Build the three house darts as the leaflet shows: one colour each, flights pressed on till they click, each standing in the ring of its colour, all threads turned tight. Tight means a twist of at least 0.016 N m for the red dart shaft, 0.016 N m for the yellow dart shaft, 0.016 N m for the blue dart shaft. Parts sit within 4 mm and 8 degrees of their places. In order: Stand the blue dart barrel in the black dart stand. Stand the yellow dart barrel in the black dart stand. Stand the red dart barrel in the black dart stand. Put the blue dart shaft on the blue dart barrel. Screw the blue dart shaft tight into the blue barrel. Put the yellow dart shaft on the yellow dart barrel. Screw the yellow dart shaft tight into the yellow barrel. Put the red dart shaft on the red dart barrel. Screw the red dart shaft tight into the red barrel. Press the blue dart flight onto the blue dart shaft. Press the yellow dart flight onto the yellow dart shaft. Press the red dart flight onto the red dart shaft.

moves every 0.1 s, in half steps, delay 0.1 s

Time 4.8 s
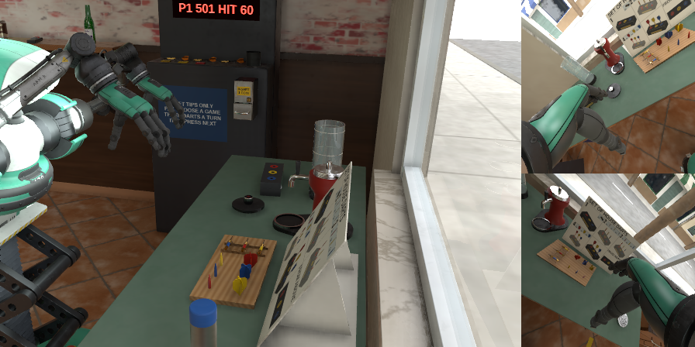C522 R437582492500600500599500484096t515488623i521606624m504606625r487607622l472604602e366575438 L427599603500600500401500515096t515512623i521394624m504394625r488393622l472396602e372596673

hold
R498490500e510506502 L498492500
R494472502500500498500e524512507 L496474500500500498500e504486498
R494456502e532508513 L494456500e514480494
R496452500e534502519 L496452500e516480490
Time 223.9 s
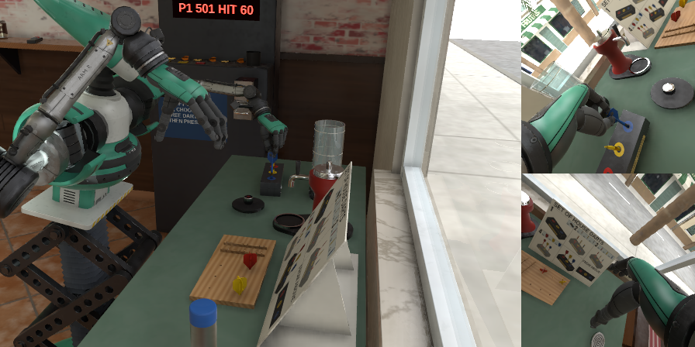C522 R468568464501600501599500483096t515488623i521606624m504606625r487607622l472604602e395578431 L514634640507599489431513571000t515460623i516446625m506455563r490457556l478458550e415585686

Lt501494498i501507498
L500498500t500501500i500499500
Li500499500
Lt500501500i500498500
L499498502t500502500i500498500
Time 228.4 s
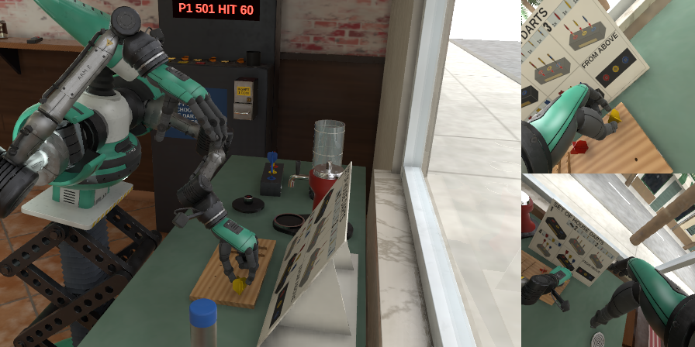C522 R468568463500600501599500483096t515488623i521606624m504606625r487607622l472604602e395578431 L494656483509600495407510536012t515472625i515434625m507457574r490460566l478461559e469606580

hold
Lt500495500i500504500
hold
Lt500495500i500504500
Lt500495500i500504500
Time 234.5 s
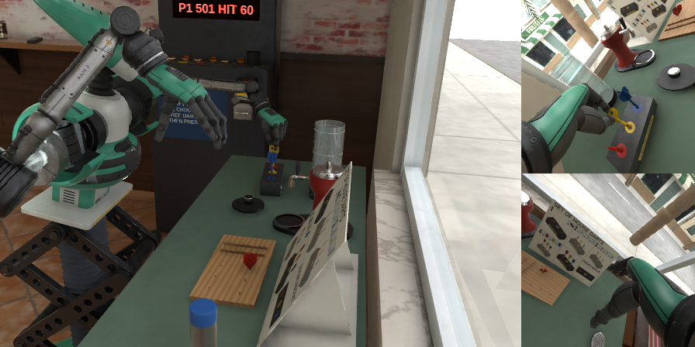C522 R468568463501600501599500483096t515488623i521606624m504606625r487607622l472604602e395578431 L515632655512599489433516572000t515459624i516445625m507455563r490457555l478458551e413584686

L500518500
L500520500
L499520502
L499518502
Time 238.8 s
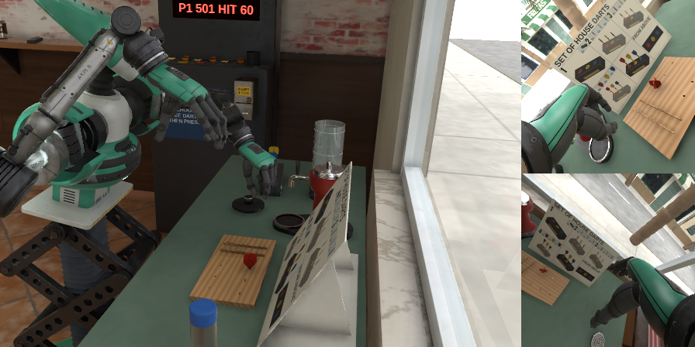C522 R468568464500600501599500483096t515488623i521606624m504606625r487607622l472604602e395578431 L504631549508599493423511562012t515472624i515434625m506457574r490460566l479461560e470596649

L488532387499494502500e536518388
L488538392e524520387
L490544405500496500500e511522404
L491548424e502524424
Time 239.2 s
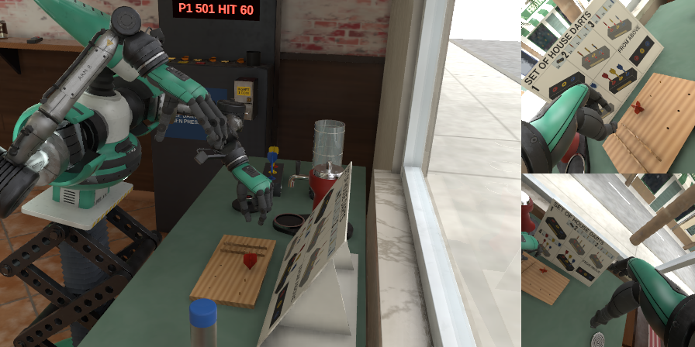C522 R468568464500600501599500483096t515488623i521606624m504606625r487607622l472604602e395578431 L500639521507600494420510560012t515472624i515434625m506457574r490460566l479461560e478600624

L494546457e498522459
L499538485498500499500
L502524501
hold
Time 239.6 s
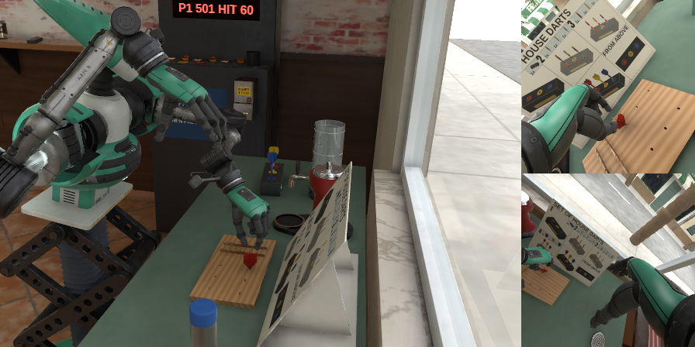C522 R468568463500600501599500483096t515488623i521606624m504606625r487607622l472604602e395578431 L499649509508600494420510559012t515472624i515434625m506457574r490460566l479461560e478604613

hold
hold
L500506500
L497514501
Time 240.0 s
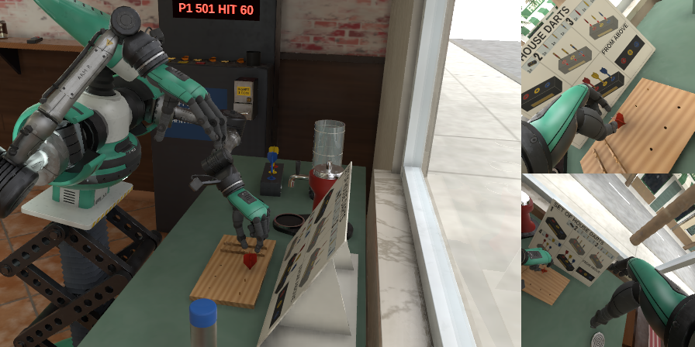C522 R468568464501600501599500483096t515488623i521606624m504606625r487607622l472604602e395578431 L499650510508599493420510559012t515472624i515434625m506457574r490460566l479461560e478605613

L497522501
L499526502
L500522500
L500516500
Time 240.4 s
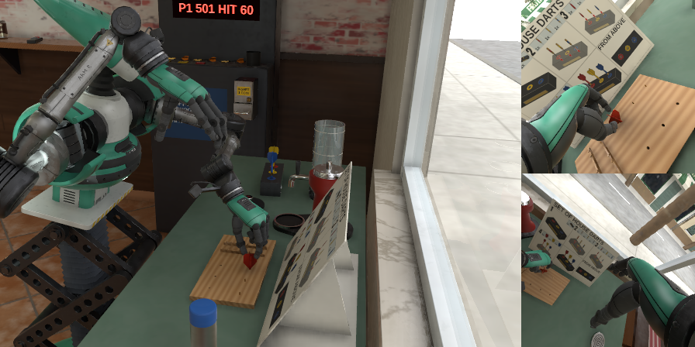C522 R468568464500600501599500483096t515488623i521606624m504606625r487607622l472604602e395578431 L499655510508599493420510559012t515472624i515434625m506457574r490460566l479461560e477607614

hold
hold
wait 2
Lt500498500i500503500
Lt500496500i500505500
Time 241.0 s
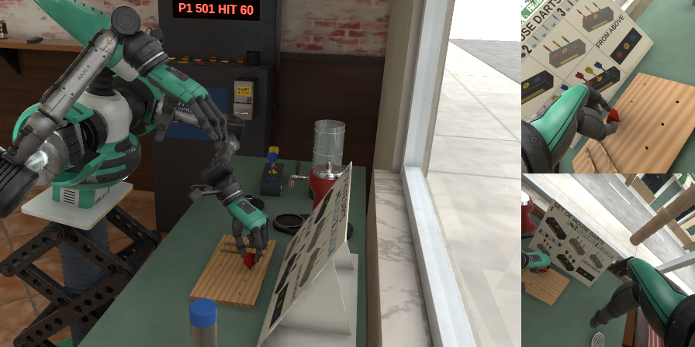C522 R468568464501600501599500483096t515488623i521606624m504606625r487607622l472604602e395578431 L499656510508599493420510559012t515472624i515434625m506457574r490460566l479461560e477608613

Lt500496500
Lt500496500i501505500
Lt500496500i501505500
Lt500496500i501505500
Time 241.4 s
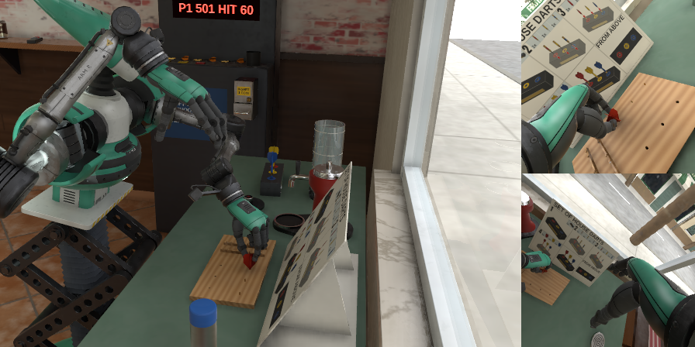C522 R468568464500600501599500483096t515488623i521606624m504606625r487607622l472604602e395578431 L499656510508599493420510559004t515468624i516440626m506457574r490460566l479461560e477608614

Lt500496500i500505500
Lt499496500i500505500
Lt499496500
Lt501491497i502510496m500500499r500500499l500499499
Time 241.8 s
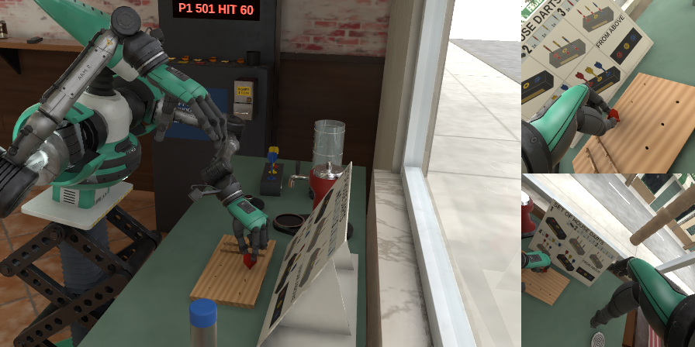C522 R468568464501600501599500483096t515488623i521606624m504606625r487607622l472604602e395578431 L499656510508599493420510559000t515464625i516444626m506457574r490460566l479461560e477608614

Lt503481492i504520491m500500497r500500497l501500498
Lt504473487i506527485l501500497
L500498500i505525487m500500497r500500497l501500497
L500488500t503474488i505526487m500500497r500500497
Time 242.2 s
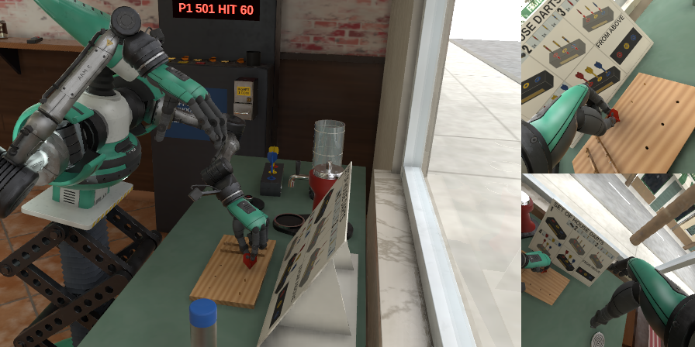C522 R468568464500600501599500483096t515488623i521606624m504606625r487607622l472604602e395578431 L499656510508599493420510559000t515462624i516447625m506457572r490460564l479461558e477608614

L501474504m500500497r500500497l500500498
L501464520m500500497r500500497l500500498
L505456540e505474538
L509450569t504474488i505526486m500500497r500500497l500499498e501468568
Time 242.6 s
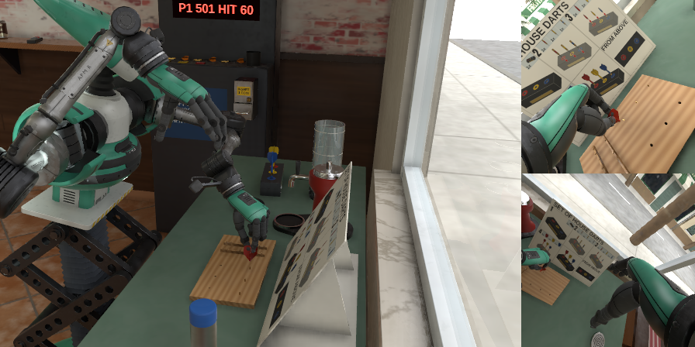C522 R468568463500600501599500483096t515488623i521606624m504606625r487607622l472604602e395578431 L499650513508599493420510559000t515462624i517447625m507456568r491460560l479461554e477607615

L511448598e491470597
L512450613500502500500m500500497r499499498l500499498e479472611
L512454619e467474616
L512458619501502503500e455474613
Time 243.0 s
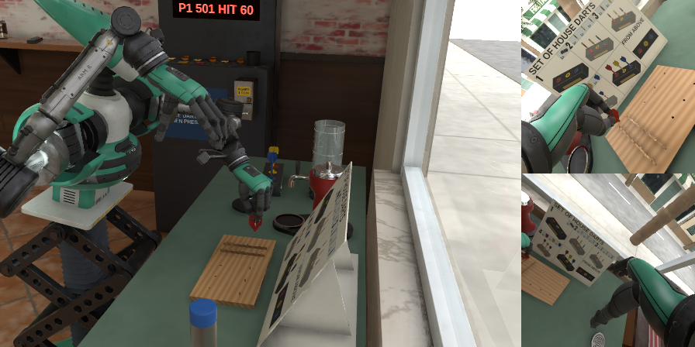C522 R468568464500600501599500483096t515488623i521606624m504606625r487607622l472604602e395579431 L502639534508599493420511559000t515462624i517447625m507456565r490460558l479460552e475600635

L512460619501502503500m500499498r500499499l500499499e443470611
L513462622502504501500
L513464624
L513466624r500498499
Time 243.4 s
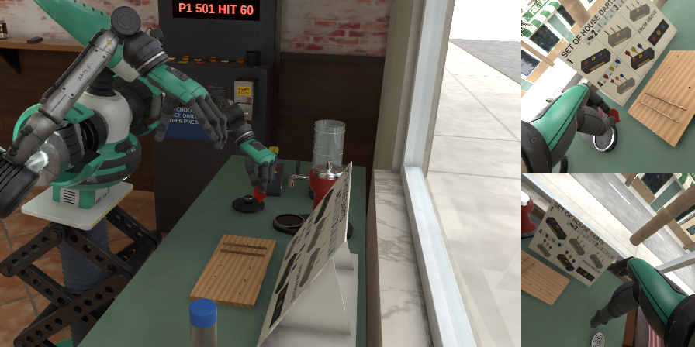C522 R468568464501600501599500483096t515488623i521606624m504606625r487607622l472604602e395579431 L505631560508599493421511560000t515462624i517447625m507455563r490459557l478459551e463594659

L515470624499502502500
L515472624
L515472624502502501500
L515472624502502501500
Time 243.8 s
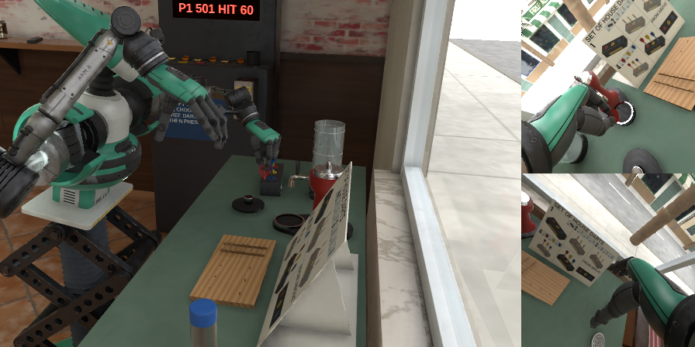C522 R468568464500600501599500483096t515488623i521606624m504606625r487607622l472604602e395579431 L507624587507599492422511561000t515462624i517447625m507455563r490457556l478459551e443590676

L515476624
L515478624499502502500
L515480624
L515482624502502501500
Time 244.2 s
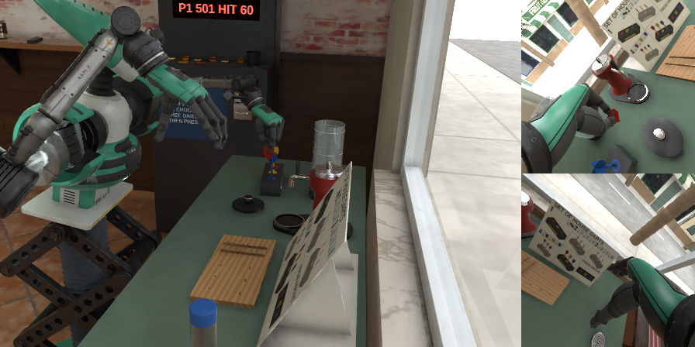C522 R468568464501600501599500483096t515488623i521606624m504606625r487607622l472604602e395579431 L510619614507599491423511562000t515462624i517447625m507455563r490457556l478459551e425586684

L514488626502502501500
L514492626e468500506
L514496626500502500500
L514506626500504500500
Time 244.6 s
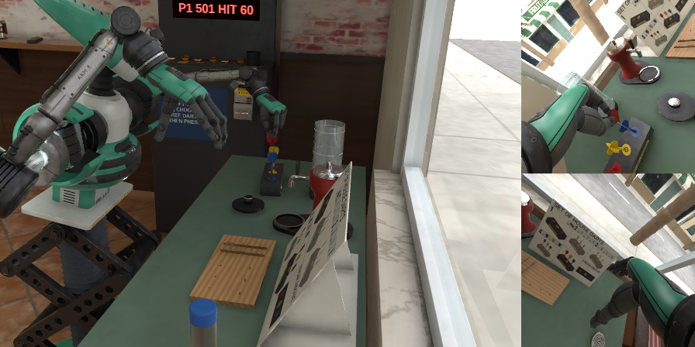C522 R468568464501600501599500483096t515488623i521606624m504606625r487607622l472604602e395579431 L514616642507599491423511563000t515462624i517447625m507455563r490457556l478459551e415584686

L513518622
L512536602
L508552577502502501500
L503554544
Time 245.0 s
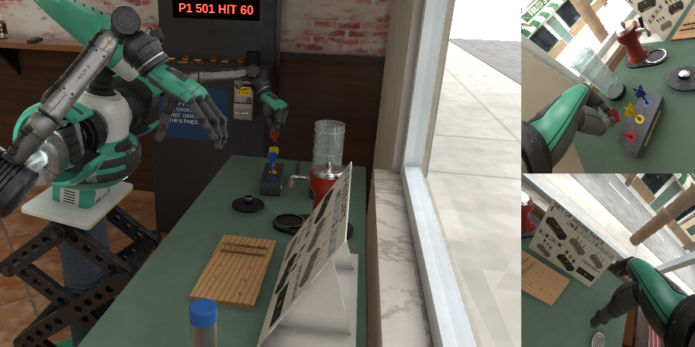C522 R468568464501600501599500483096t515488623i521606624m504606625r487607622l472604602e395578431 L516622666507599490424511564000t515462624i517447625m507455563r490457556l478459551e414584686

L501544515502500501500
L501524503
hold
hold
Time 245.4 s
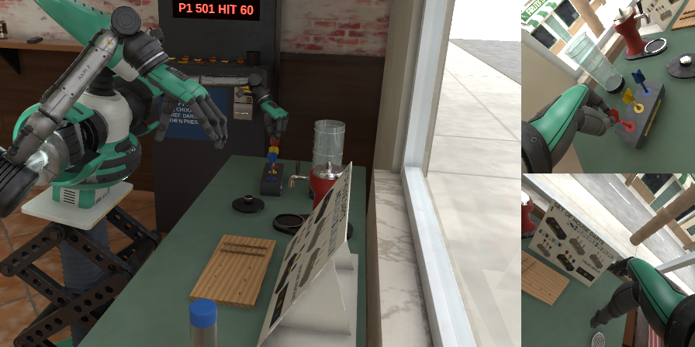C522 R468568464501600501599500483096t515488623i521606624m504606625r487607622l472604602e395578431 L517630670506599491425511565000t515462624i517447625m507455563r490457556l478459551e415584686

hold
L500502500501508498500
L500504500499514497500
L501506498499510497500
L500508500
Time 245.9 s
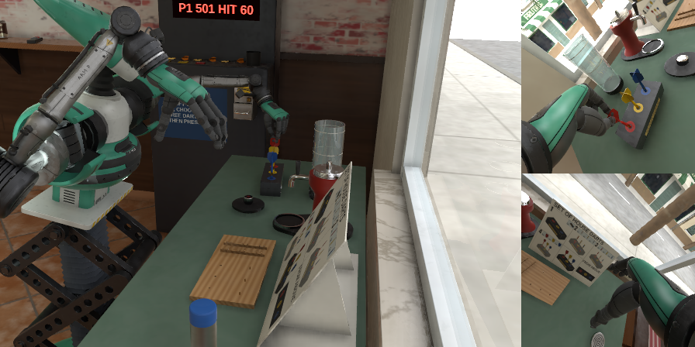C522 R468568464501600501599500483096t515488623i521606624m504606625r487607622l472604602e395578431 L517630670507599491427511568000t515462624i517447625m507455563r490457556l478459551e416585686

L498508499
L498506499t505474488i505525487
L500506500
L499508502
